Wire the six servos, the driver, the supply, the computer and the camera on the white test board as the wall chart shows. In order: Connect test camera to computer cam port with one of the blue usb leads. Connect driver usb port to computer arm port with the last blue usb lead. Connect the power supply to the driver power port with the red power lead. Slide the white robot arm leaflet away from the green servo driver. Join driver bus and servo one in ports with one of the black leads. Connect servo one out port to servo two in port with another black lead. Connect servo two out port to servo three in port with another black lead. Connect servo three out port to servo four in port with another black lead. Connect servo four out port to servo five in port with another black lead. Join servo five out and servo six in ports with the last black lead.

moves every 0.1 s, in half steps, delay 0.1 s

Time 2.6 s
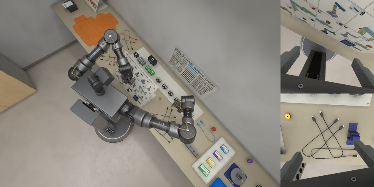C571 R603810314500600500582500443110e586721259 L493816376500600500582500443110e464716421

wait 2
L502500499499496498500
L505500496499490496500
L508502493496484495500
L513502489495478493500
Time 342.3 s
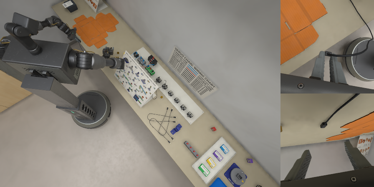C571 R434860506506547588400500507072e471790412 L353846511546589495491500400012e283760472

R496528531500532500462
R499532532500538500500
R499536528498542501500
R501536521500542500500
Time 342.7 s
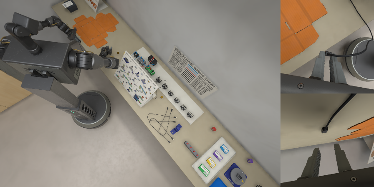C571 R434866512526547585404500529030e458796416 L353846511546589495491500400012e283760472

R503534514499538498500
R503532508499532498500
R501526504500522500500
R501522502
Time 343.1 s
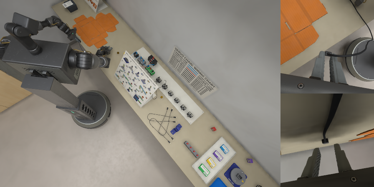C571 R435873515546547576414500551030e436801421 L353846511546589495491500400012e283760472

R500516500
R500510500
R500506500
hold
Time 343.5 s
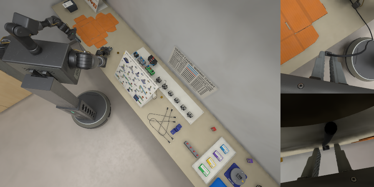C571 R435876515547546575415500553030e429801422 L353846511546589495491500400012e283760472

hold
hold
R500502500498500501470
hold
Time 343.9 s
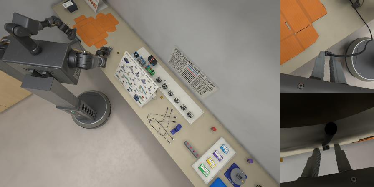C571 R435876515547546575415500553030e428801422 L353846511546589495491500400012e283760472

hold
R502502499
hold
hold
hold
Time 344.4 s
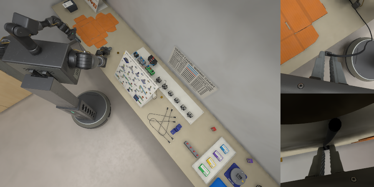C571 R434876515547547575415500553012e429801423 L353846511546589495491500400012e283760472

hold
R502490499 L500494500
R502476499500500500500 L500486500
R501456502503498503500 L501478502502500499500
R498440501506494504500 L500472500503500497500
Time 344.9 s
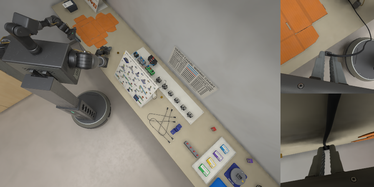C571 R435873515547547575415500553012e432801422 L353845511546589496491500400012e282760472

R496428499510490509500 L499468498
R493422498513488512500 L499468498501500497500
R493416498516486515500e585476488 L500468500502502499500e483480506
R492412496518484519500e587472488 L500470500502502499500e483480506
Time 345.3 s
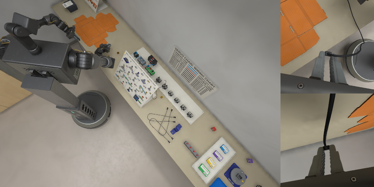C571 R433858515539545580412490547012e447798420 L353838511548588497491502400012e278758472

R491408493518480521500e588468483 L502470499501500497500
R488400491517478524500e588464479 L500470500501500497500
R488394485516478526500e591456475 L497468499
R487390481513478529500 L499468498503502497500
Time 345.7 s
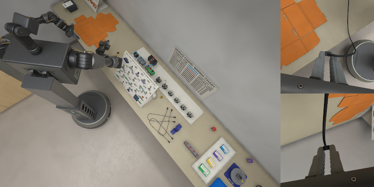C571 R431839513521540589410472533012e465792417 L353832511549587498490503401012e275754473

R489390474509476531500 L502468499
R489390470505474530500 L502468499
R492398467500476530500 L502468499502500499500
R495410468496480529500 L503468497
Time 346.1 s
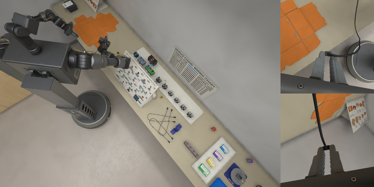C571 R429818508498538593414453518012e483781411 L353826511550587499490505401012e273752474

R497426467492482526500 L503468497501500497500
R498436471489486523500 L502468495
R501448472488488519500 L504472494501500497500
R501452474486490520500 L506470494501502497500
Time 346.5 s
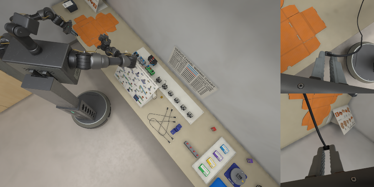C571 R429803501482541589421439512012e497766406 L354820510551586500490506401012e270749474

R503458473485490518500 L507470491501502497500
R507460472483492519500 L507470491
R509464471483494517500 L509472488
R509466471480496516500 L509472488
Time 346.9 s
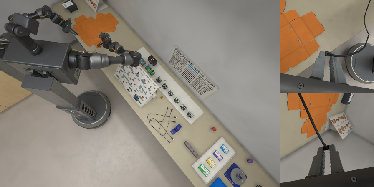C571 R430794496471547584429431514012e505754403 L355814508552585500489507401012e269747474

R509470471478496516500 L510472488501502497500
R513474470476498517500 L511474490
R514476467475500518500 L510474488
R516478467470502517500 L512474485
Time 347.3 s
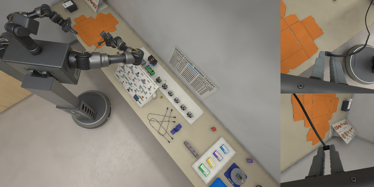C571 R432789490464555576437426523012e509743401 L357808506553585500489508401012e268745475

R519480465468504516500 L513474483497500499500
R521484465466506517500e510454492 L514476484497502499500
R524490466464510517500 L515478484
R522494467463510516500 L515478484
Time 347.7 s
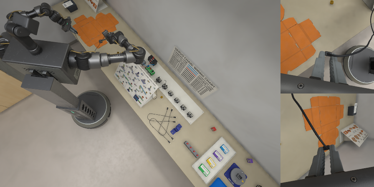C571 R436785482459566563447426542012e512734398 L360803503553585499488507401012e269743475

R523498468463512516500 L516480479498500501500
R521502469464514513500 L516482479496500501500
R521504471466516512500 L518484479
R520506472466516512500 L517484481496502501500
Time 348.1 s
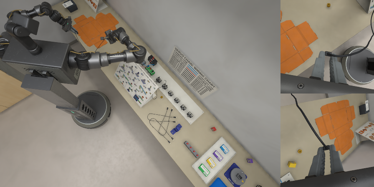C571 R440785476457576549459435564012e513729397 L363799499553585498488505401012e270742476

R520508474465518510500 L518486481496502501500
R520512474465518510500 L520486478496500501500
R518514474465518510500 L519490476496500501500
R518514472465520510500 L517490477495500504500
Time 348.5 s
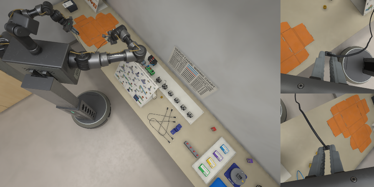C571 R445787470456582536473450582012e513727397 L367797495552585496488503401012e274741477

R516514475467520508500 L519492476495498504500
R516516475466520506500 L522494477495498504500
R515518476466522506500 L520496478495498504500
R515518476466522506500 L519496476495500504500
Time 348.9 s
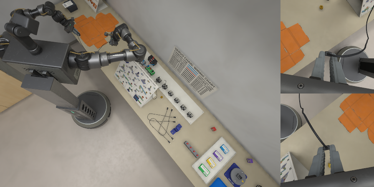C571 R448790465456587522488470595012e513727399 L371795490550586493489499401012e278740478

R513518476466522506500 L519498476495498504500e521488505
R513516476468522505500 L519498476495498504500e522478507
R510514480474518505500 L518498481495498504500e519476506
R507512485478514504500 L513498483e517482505
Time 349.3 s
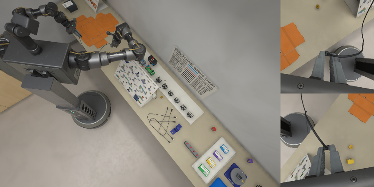C571 R451793461454589509505492600012e512728401 L375795486547588491490495401012e282737479

L507498491499500503500
R501502496496502499500
hold
hold
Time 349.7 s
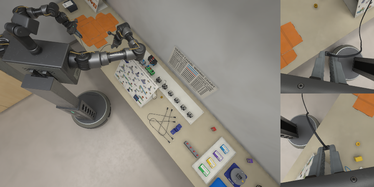C571 R452795459454589504509500600012e511728402 L376795484546588490490494401012e285735480

hold
hold
hold
B500500497
B500500491
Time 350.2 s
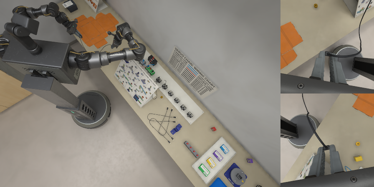C571 R452795459454589504509500600012e511728402 L376795484546588490490494401012e285735480

B499500483
B499500475
L503500497 B499500469
B499500462
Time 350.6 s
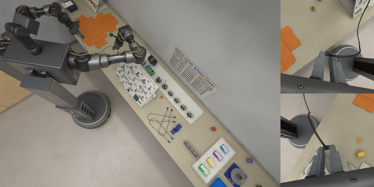C571 R456795453454589507514500599012e513728395 L383795483546588488485494401012e290735482

R502500499 B498500456
B498500450
R501500497500502500500 B498500445
B498500438
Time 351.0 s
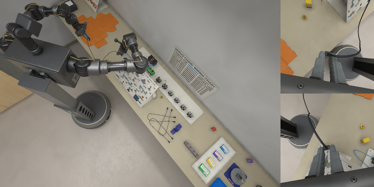C571 R467795439455589513527500596012e516728375 L398795477544588482472494404012e305735489

B498500433
B497500429
R499498498 L502500499 B497500425
L501498497 B497500421
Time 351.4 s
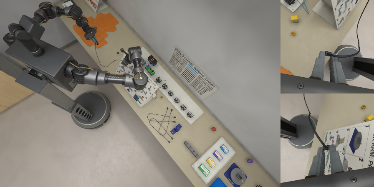C571 R480795415459589521546500589012e515728343 L419795466539588474454494411012e329735495

B497500418
R499500498 B497500416
B497500413
B497500411
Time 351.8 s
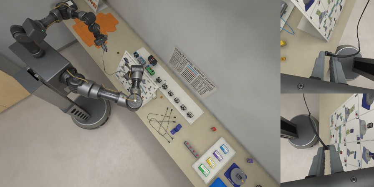C571 R488795382465589531565500576012e506728306 L441795446532588465435494424012e360735496

B497500410
B497500410
B496500410
B496500411
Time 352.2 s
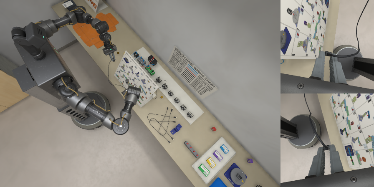C571 R489795346474589538583500556012e486728268 L460795420522588458418494444012e394735489

L498500501 B497500412
B497500414
B497500417
B497500419
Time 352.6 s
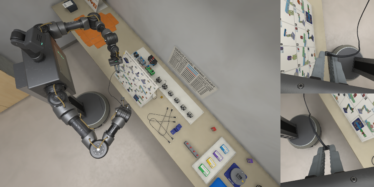C571 R480795312484588544594500534012e458728237 L470795391511588454406494466012e423735474

B497500423
B497500428
B497500431
B498500437
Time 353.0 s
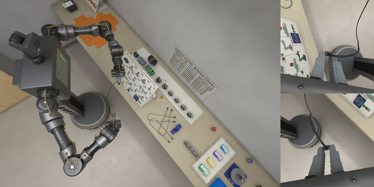C571 R466795285494588546599500513012e427728216 L473795364501588453401494487012e446735455

B498500443
R501500504 B498500448
L501500504 B498500454
B498500461
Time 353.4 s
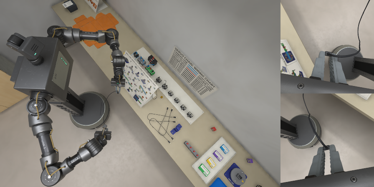C571 R452795268502588547600500497012e401728205 L472795344493588453400494503012e460735437

B499500467
R501498502 L499500503 B499500474
B499500481
L501500504 B499500488
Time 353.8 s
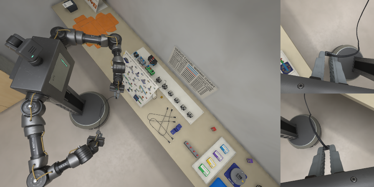C571 R443795259506588546599500488012e386728201 L470795334489588454401494512012e467735426

R501500504
B505500498
B514500497
B524500494
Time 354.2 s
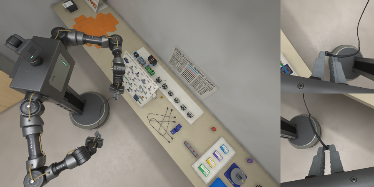C571 R442794258507589546599500486012e383728200 L470794332489588454401494514012e469735424

R508502497501498502500 B533500491
B542500489
B551499486
B558499484
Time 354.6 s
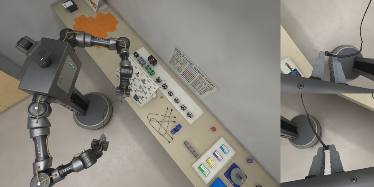C571 R454794253507588546599500484012e391728197 L484795326487588455402494516012e483735419

B563499483
B567499482
B570499480
B571499479
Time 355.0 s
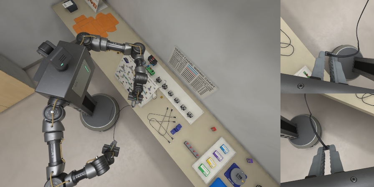C571 R474794243510589545598500479012e409728191 L508795315485588455403494522012e511735408

B571499479
B569499479
B566499481
B560499482
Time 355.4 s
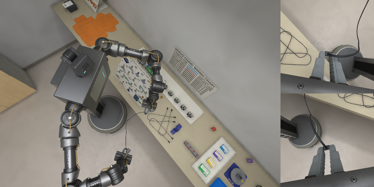C571 R497795231512588545596500474012e427728184 L534795301482588456404494527012e542735394

B554499484
B547499486
B539499489
B529500492
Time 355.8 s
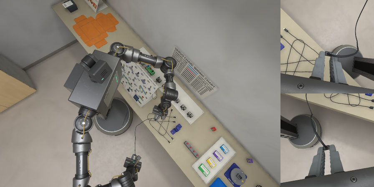C571 R512795221514588544595501469012e442728177 L553795289480588457405494532012e567735381

B520500496
R495498504 B510500498
B503500502
B502500510
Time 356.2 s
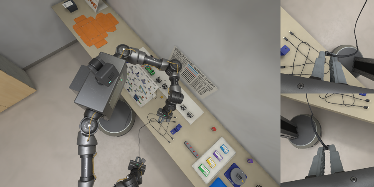C571 R518795218514588544595501468012e448728174 L560795286479588458406494533012e576735376

B504500521
L503500503 B507500532
R509502501 B509500542
L508502504499498503500 B512500550
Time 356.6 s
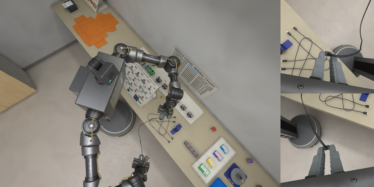C571 R526795223512588545597500474012e458728174 L563794293483588456404494526012e575735382

R504498505 B514500559
B515501566
B516501573
R501500502 L499500503 B518501577
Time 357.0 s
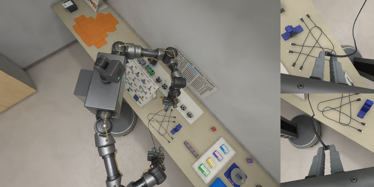C571 R551795238504588547600500491012e489728176 L575795313490588453401494508012e571735402

B519501581
L501502504 B520501585
B520501587
B520502588
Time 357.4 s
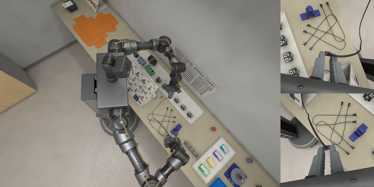C571 R578795262493588546599500515012e531728189 L584795342501588452401493485012e560735427

R497498503 B520502587
B520502584
B518501578
B517501575
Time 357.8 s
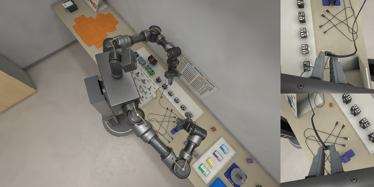C571 R600795295482589543593500538012e572728212 L587795374513588454408493462012e542735450

B516501570
B515501563
R497498499 L499498498 B513501555
B511501546
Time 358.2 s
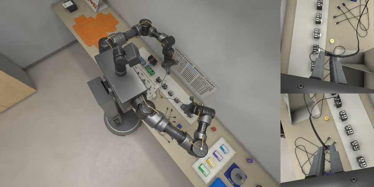C571 R611795324474589539584500555012e601728238 L583795398521588457417493445012e524735466

B508501536
B506500525
R500500494 B504500516
R500500494 L501498496
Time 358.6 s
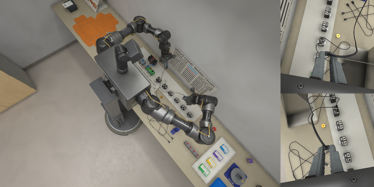C571 R614795339471589536578500563012e614728255 L579795410525588459422493437012e513735472

hold
hold
L497500499
hold
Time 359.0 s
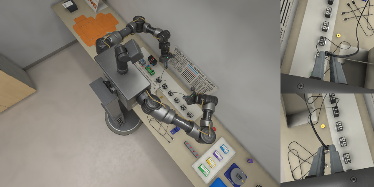C571 R614795339470588536577500563012e615728257 L579795410526588460423494437012e512735473

hold
hold
hold
hold
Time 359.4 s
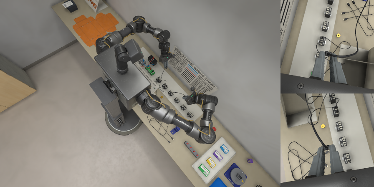C571 R614795339470589536578500563012e615728257 L579795410526588460423494437012e512735473

hold
R497522503501500504500 L492520501
R492550507504498505500 L484544502498500501500
R489582510505498507500 L472570499
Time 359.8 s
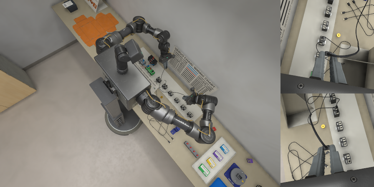C571 R614798339469588536577501563012e615729257 L578797410525588460423494437012e512736473

R488596513505500507500 L466582500497500503500
R484606514 L456590497
R484610514 L454590496497498503500
R484610514499500498500 L449586493
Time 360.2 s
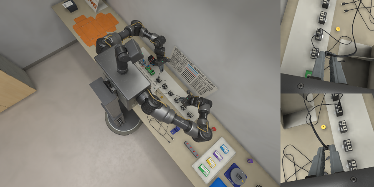C571 R611817342465586538577503564012e615737260 L571814410524588458423491437012e506747474

R486610514498500494500 L449586493499500503500
R497606520497502491500e502550540 L460584500499500503500
R510598526497502491500 L481578511499500503500
R527576533 L506562521499500503500
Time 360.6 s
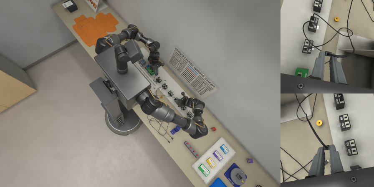C571 R609839346468587537577501563012e615749266 L562831409522588457423489437012e498759474

R535552532499500496500 L527542528e511504490
R534530528 L530528525
R524518519 L521518518
R512508509 L509508507
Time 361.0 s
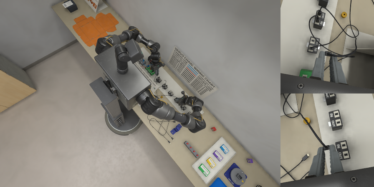C571 R616849352470588536577500564012e616755277 L567840414521588457423487437012e499762472

hold
hold
hold
hold
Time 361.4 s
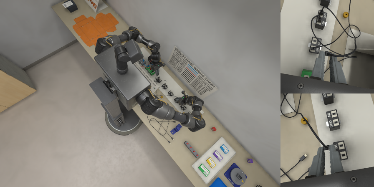C571 R616850352470588536577500563012e617756279 L567840415522588457423488437012e500762471

hold
L529496504509500490500
L560496508517500481500
L589506504513500483500
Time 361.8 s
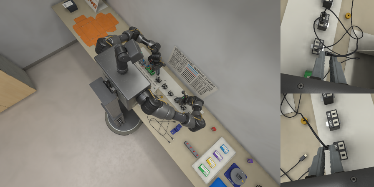C571 R616850352470588536577500563012e617756279 L571840415525588460423493437012e500762471

L597526497
L582550485
R503502501 L556568478
R512504510 L523574481
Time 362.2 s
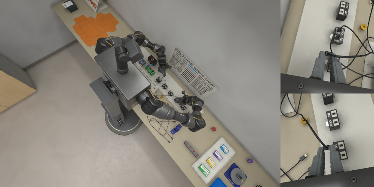C571 R617850352470588536577500563012e617756279 L588847414529588463423499437012e512763460

R520508520 L500568487
R523514523 L482552492
R525522521 L473534489
R521526516 L466516493
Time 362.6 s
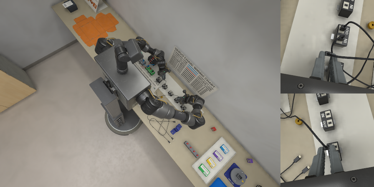C571 R621853356470588536577500564012e617757283 L588859411530588464423500436012e514770451

R514530510500500500500 L461508497
R506528506 L465502504
R501524504 L471500508e481498524
R503516501 L480500509
